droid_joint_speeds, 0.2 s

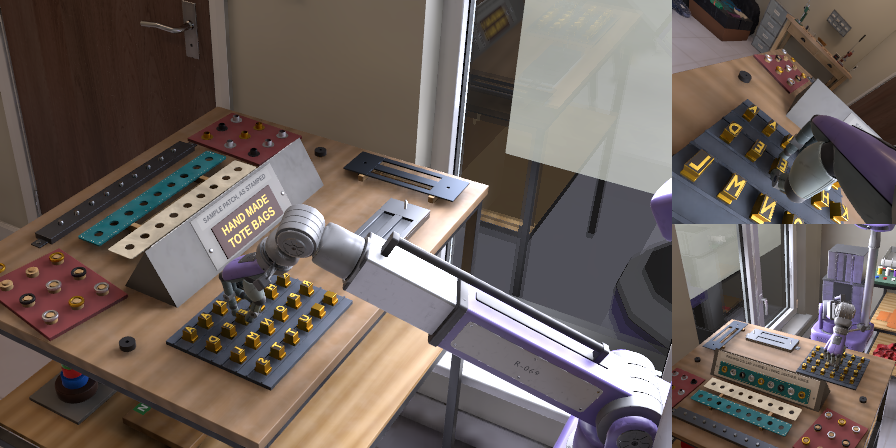R joints -23 118 143 -14 -83 21, 668 234 29, 0 0 -100, 100 0 0, 0, tips 15 35 122, 16 64 122, 6 36 86, -9 31 77, -18 32 69. Torso joints 289. Base. Camera -86 1203 1021, 42 -72 -55, -86 -51 1

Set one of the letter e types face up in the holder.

[0.00, 0.00, 0.000, 0.00, 0.00, 0.00, 1.00, 0.000, 0.018, -0.008, 0.005, -0.020, -0.005, 0.005, -0.005, -0.007, 0.000, -0.001, -0.006, 0.003, -0.005, -0.012, 0.000, 0.000, 0.000, 0.00]
